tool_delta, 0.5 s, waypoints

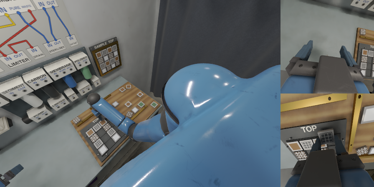R -278 723 365, 0 100 0, 66 0 75, 47. L -562 554 -5, -44 80 41, 68 0 74, 94. Base. Camera 792, 0 77 63, 100 0 0

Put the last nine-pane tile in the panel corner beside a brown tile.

R469520511501499504491 L500500500 B500500500
